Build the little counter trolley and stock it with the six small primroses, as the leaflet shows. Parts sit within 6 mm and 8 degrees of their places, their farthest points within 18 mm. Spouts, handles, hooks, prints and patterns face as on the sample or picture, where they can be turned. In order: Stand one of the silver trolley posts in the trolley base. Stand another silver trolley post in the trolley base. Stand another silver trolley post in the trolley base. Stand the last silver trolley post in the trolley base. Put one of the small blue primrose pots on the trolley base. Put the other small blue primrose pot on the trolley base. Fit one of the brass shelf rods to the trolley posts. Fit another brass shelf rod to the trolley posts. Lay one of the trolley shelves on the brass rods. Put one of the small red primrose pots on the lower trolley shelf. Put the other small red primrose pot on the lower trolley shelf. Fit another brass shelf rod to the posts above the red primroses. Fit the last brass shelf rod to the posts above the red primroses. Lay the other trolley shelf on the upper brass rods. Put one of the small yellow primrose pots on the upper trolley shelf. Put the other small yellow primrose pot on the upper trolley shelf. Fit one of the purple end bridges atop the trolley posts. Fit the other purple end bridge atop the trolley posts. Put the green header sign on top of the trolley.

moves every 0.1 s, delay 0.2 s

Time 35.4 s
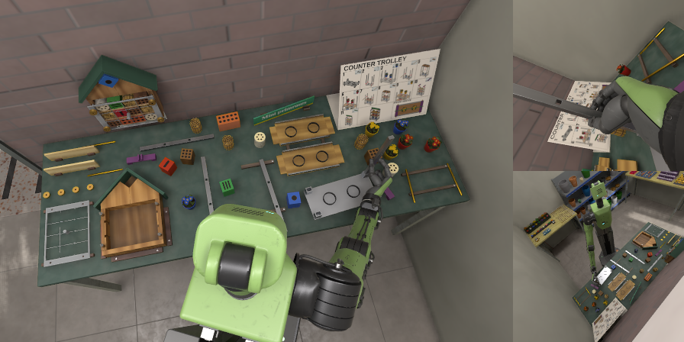C567 R611799386475491596594519527012t520532624i528557625m511561625r490536560e569751292

R501501499
R501501499
hold
R500501499
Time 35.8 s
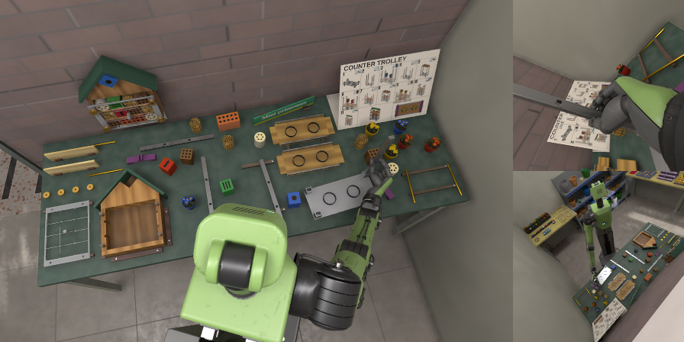C567 R612799386474492596594520527012t519532624i528557625m511561625r490536560e569752289

R500501499500500500500
hold
hold
hold
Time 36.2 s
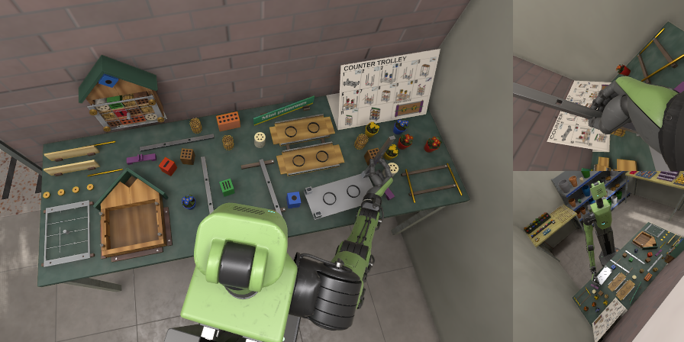C567 R612799386474491596594520527012t519532624i528557625m511561625r490536560e569752289

Rt496496499i500508500m501509500
Rt493480499i498508500m499508499
Rt493479499i498508500m499508499
Ri498509500m498510500
Rt499501500i498507500m497505501
Rt500509501i497504500m496502501
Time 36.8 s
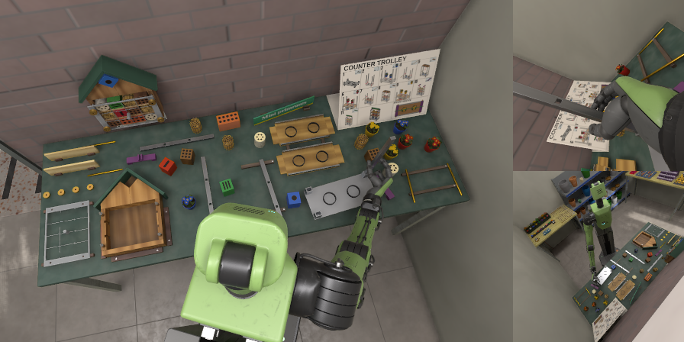C567 R612799385474492596594520527038t513514623i526566625m510569624r490536560e569752289

Rm496499501
Rt500506500i498500500
Rt500503500
Ri499500500
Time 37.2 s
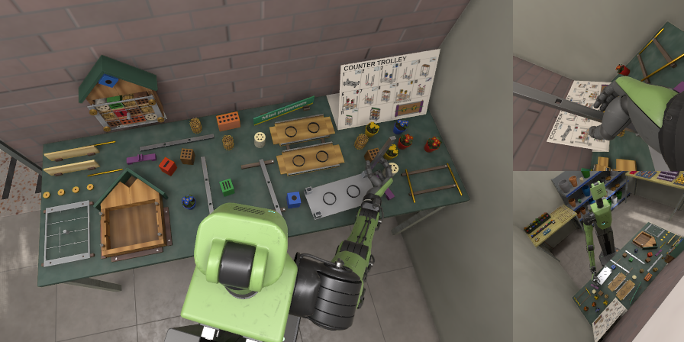C567 R612799385474492596594520527036t513521624i523571625m505573625r490536560e569752289

hold
hold
R502500496
R504500492
R506501485501499500500
